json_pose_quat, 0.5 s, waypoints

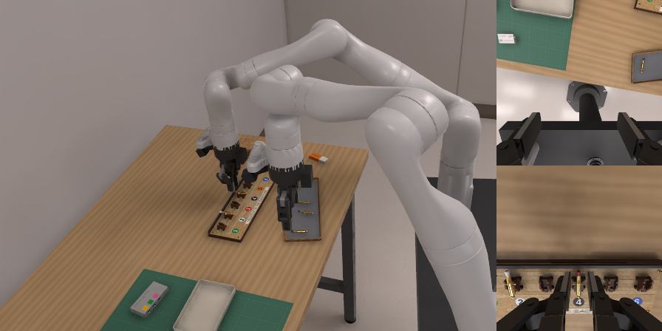R 689 -253 63, 0 0 -100, -18 -98 0, 20. L 452 85 253, 0 0 -100, 0 -100 0, 85. Camera 246 1045 1093, 23 -78 -58, -97 -20 -12
{"right": {"position": [0.689, -0.253, 0.063], "rotation": [0.001, 0.996, -0.091, -0.001], "gripper": 0.020}, "left": {"position": [0.452, 0.085, 0.253], "rotation": [0.000, 1.000, 0.000, 0.000], "gripper": 0.085}}

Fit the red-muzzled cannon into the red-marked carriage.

{"right": {"position": [0.690, -0.252, 0.048], "rotation": [0.002, 0.996, -0.091, -0.002]}}
